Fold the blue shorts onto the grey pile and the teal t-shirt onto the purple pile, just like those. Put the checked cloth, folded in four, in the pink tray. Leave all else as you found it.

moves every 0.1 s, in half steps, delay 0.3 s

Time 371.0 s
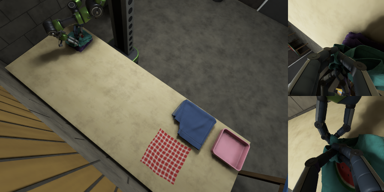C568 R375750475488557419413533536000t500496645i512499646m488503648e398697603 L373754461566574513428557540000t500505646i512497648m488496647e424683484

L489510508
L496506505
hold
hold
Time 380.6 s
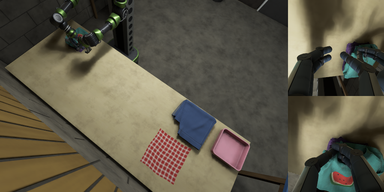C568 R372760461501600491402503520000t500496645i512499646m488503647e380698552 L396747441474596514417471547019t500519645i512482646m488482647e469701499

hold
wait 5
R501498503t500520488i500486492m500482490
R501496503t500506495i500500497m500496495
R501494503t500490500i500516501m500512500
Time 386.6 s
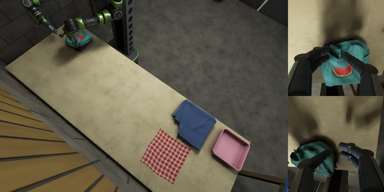C568 R322755489533594493434528569018t500482645i512517646m488517646e361696557 L364749463486599500428490569029t500524645i512477646m488477647e457699497

R499506506483474494500 L476530522495508496500
R500502504488480497500 L487526514497506496500
R503500504493488497500 L495514506
hold
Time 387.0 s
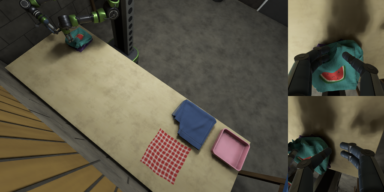C568 R321757491539591487425540553020t500481646i512518646m488518647e356694555 L356753470490599496434497575029t500524645i512477646m488477647e451698497

hold
hold
hold
hold
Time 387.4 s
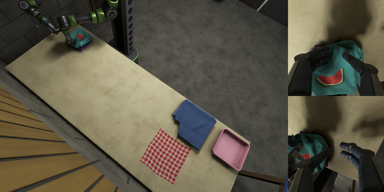C568 R321757491542590486423543547020t500481646i512518646m488518647e354693554 L355755471491599495435498576029t500524645i512477646m488477647e450698497

hold
R503498499 L503500499
hold
hold
L503498499
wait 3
L504506502
L503514504498500499500
L502520505
L500520504499500497500
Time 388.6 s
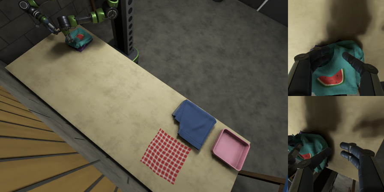C568 R321757491542590487423543547020t500481646i512518646m488518647e354693554 L355756470491599495435498576029t500524645i512477646m488477647e450698497

L501520503
L501520503
L501514503
hold
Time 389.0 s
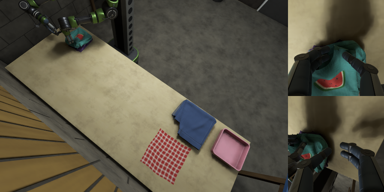C568 R321757491541590487423543547020t500481646i512518646m488518647e354693554 L355759471492600495435499576029t500524645i512477646m488477647e449697497

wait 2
Lt500496500i500504500m500505500
hold
Li500504500m500505500
Lt500496501i500504501m500505500
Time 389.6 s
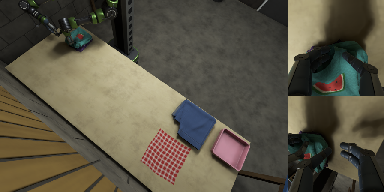C568 R321757491542590487423543547020t500481646i512518646m488518647e354693554 L354761471492600495435499576029t500523645i512477646m488477647e449697497

Lt500496501i500504501m500505500
Lt500496500i500505500m500505500
Lt500494500i500506500m500506500
Lt500494500i500506500m500506500
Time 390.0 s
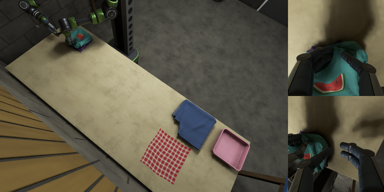C568 R321757491542590487423543547020t500481646i512518646m488518647e354693554 L354761471492600495435499576019t500519646i512482647m488484647e449697497

Lt500495500i500506500m500506500
Lt500494500i500506500m500506500
Lt500494500i500506500m500506500
Lt500494500i500506500m500506500
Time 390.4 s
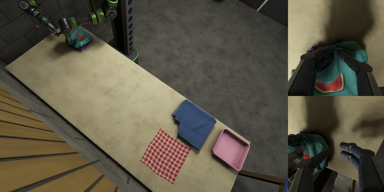C568 R321757491542590487423543547020t500481646i512518646m488518647e354693554 L354761471492600495435499576008t500513646i512488647m488489647e449697497

Lt500493499i500507499m500507499
Lt500493497i500507497m500506497
Lt500483491i500514493m500514493
Lt500476486i500518490m500521489
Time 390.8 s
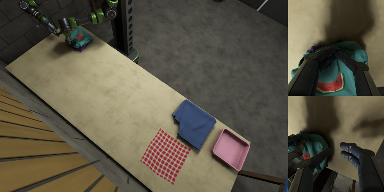C568 R321757491542590487423543547020t500481646i512518646m488518647e354693554 L354761471492600495435499576000t500509647i512493648m488494648e449697497

Lt500474484i500518490m500523488
Lt500475485
Li500515492
hold
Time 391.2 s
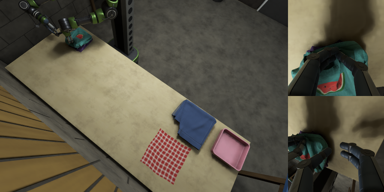C568 R321757491542590487423543547020t500481646i512518646m488518647e354693554 L354761471492600495435499576000t500505645i512500645m488494648e449697497

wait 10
R506500501t500496500i500504500m500504500 L504496502496502503500
R509500500499498502500 L504492502494502508500
R514500498499496502500 L506486505491504514500
R517500497499496502500 L507484508490504517500
R520502496497496501500 L509482509486504520500
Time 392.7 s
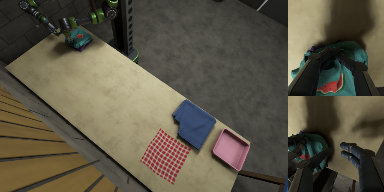C568 R322757491541590487423543547025t500478646i512520647m488520647e355693554 L354761471491599493435499576000t500505645i512501645m488494648e450698497

R519504498497496501500 L510484511483502521500
R520504496 L512486512483500521500
R520504496499496502500 L511486514484500519500
R521504497 L512486512484500519500
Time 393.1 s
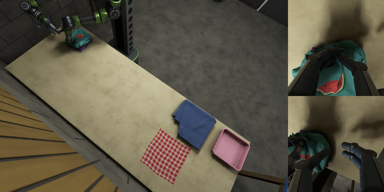C568 R324758490541590487421542544028t500477646i512522647m488522647e356694554 L355758472479597486437498578000t500504645i512501645m488494648e458700501

R521504497 L512488512482500520500
R520504496498498499500 L512488512482500520500
R520504496 L512488512482500520500
R520504496498498499500 L513488515483500518500
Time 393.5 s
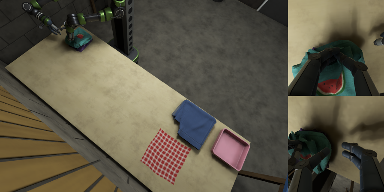C568 R328759490541590487420542543028t500477646i512522647m488522647e358694555 L357756474468592476437498578000t500504645i512501645m488494648e466701505

R520506496 L514490518483498518500
R520506496499498502500 L514492518483498518500
R520506496 L514492518483496518500
R517504497 L514492518483496518500
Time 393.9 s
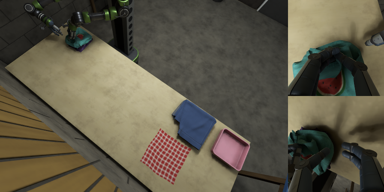C568 R331760489541590487420543542028t500477646i512522647m488522647e360695555 L358754476458584466437499578000t500504645i512501645m488494648e475701508

R517504497498498499500 L515492520483496518500
R517504497 L516492518482496520500
R517504497 L514494518483496518500
R515504496 L512494517484498515500
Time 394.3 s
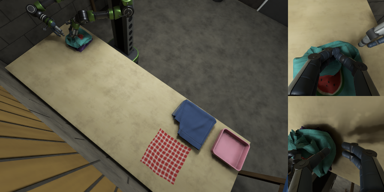C568 R334761488541590487419542541028t500477646i512522647m488522647e361696555 L360752479450575457435501576000t500504645i512501645m488494648e483701510

R512502497 L509494513488498512500
hold
hold
Lt500478487
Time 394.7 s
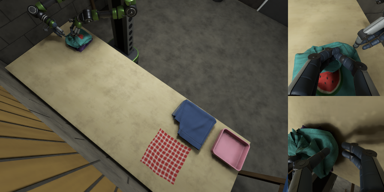C568 R336762487541590487419543540028t500477646i512522647m488522647e363696555 L362751482444566449434502575000t500503644i512501645m488494648e489700511

hold
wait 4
R502500501
hold
hold
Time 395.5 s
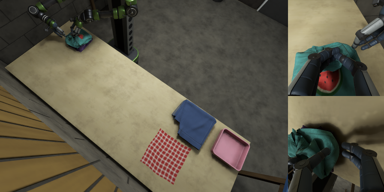C568 R336762487541590487419543540028t500477646i512522647m488522647e363696555 L362751482444564448433501574000t500503644i512501645m488494648e490700511

hold
hold
hold
Lt500504502i500495501m500497500
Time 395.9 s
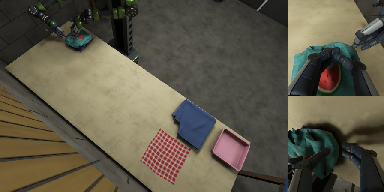C568 R336762487541590487419543540028t500477646i512522647m488522647e363696555 L362751482444564448433501575000t500501643i512501645m488499646e490700511

hold
Lt500503501i500497501
Lt500494497i500504498m500506497
Lt500495497m500506497
Lt500499499i500501500m500503499
Lt500502501i500499501m500501500
Lt500502500
Li500499500
Lt500501500i500498500m500501499
Li500499500
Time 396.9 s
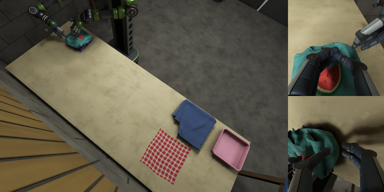C568 R336762487541590487419543540028t500477646i512522647m488522647e363696555 L362751482444564448433501575000t500504644i512498646m488496647e490700511

Lm500501499
R499498502 L500498500501500498500t500504500i500495501m500497500
R496498505 L496498498505498494500t500514501i500485502m500487501
R490498506499500502500 L491496496512498488500t500520501i500476502m500478501
R487498509 L486494496519496483500t500522501i500478501m500480500
R485498508 L485494495524496478500t500514501i500486500m500486500
R484496510 L485492495524496476500t500507500
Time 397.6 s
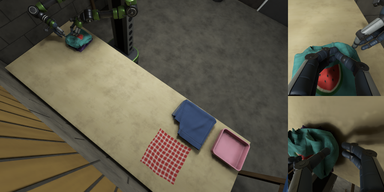C568 R336762488541590487419543540028t500477646i512522647m488522647e362696555 L362751482445566449433502574005t500512645i512489647m488490647e488700510

R482496509 L486494493524496476500i500498499
R482496509499500502500 L486494493524496478500m500499500
R484498510 L484496492524496478500i500501500
R484498510497500501500 L483496494524494478500t500499500
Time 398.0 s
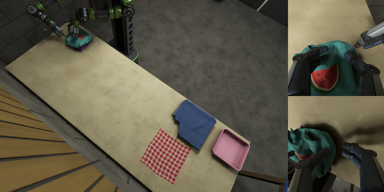C568 R333762489541590486419543540028t500477646i512522647m488522647e361695555 L359751481456579458432500573040t500529645i512472647m488473647e479701509

R484498510 L485500495522490477500i500501500
R485498508 L484502497520486476500
R487498509499502502500 L483506499519484478500
R487498509 L483506499519484478500
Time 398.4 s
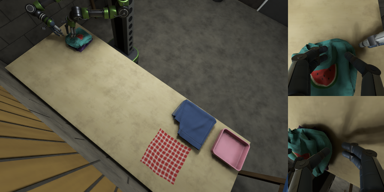C568 R330762491540590485419543539028t500477646i512522647m488522647e359695556 L356750480468590469429499571039t500529645i512472647m488473647e469701507

R487498509 L485508499519484478500
R488498507 L486508498517484477500
R489500508 L486510498517484479500
R489500508 L486512498516486481500
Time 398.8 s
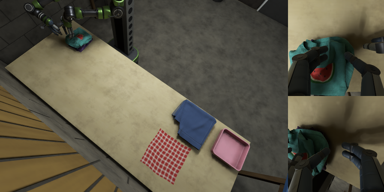C568 R327762492540590484419543540028t500477646i512522647m488522647e358695556 L354752480484596478423502564039t500528645i512473647m488473647e458700504

R490500506 L489518499512490484500
R494500504 L494524499509492485500
L499530502507496490500
L502530501
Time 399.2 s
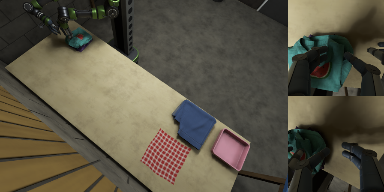C568 R324762493540590484419543540028t500477646i512522647m488522647e357694556 L351754479498599487418506557039t500528645i512473647m488473647e449698501

L502528501
L502522501500500500500
L502514501
hold
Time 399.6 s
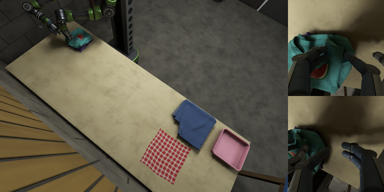C568 R323762494540590484419543540028t500477646i512522647m488522647e356694555 L350759479505600491417509555039t500528645i512473647m488473647e445697499

hold
hold
R502498501 L502500501498500499500
L502504501499500497500
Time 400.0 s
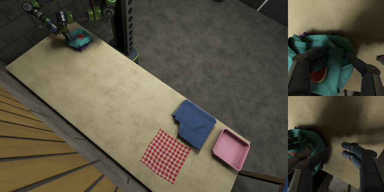C568 R323762494540590484419543540028t500477646i512522647m488522647e356694555 L350762479505600491417509555039t500528645i512473647m488473647e445696499

L502504501499500497500
hold
hold
Lm500501499
hold
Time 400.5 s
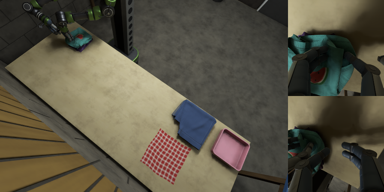C568 R323762494540590484419542540028t500477646i512522647m488522647e356694555 L350763479506599491417510555039t500528645i512473647m488472647e444696499

Lt500497500i500504500m500505500
Lt500496500i500505500
Lt500496500i500505500
Lt500496500i500505500m500505500
Lt500496500i500505500m500505500
Lt500496500i500505500m500506500
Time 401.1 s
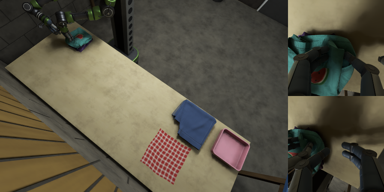C568 R323762494540590484419542540028t500477646i512522647m488522647e356694555 L350763479506599491417510555032t500525645i512477647m488476647e444696499

Lt500496500i500505500m500506500
Lt500496501i500505500m500506500
Lt500496501i500505500m500506500
Lt500495500i500505500m500507499
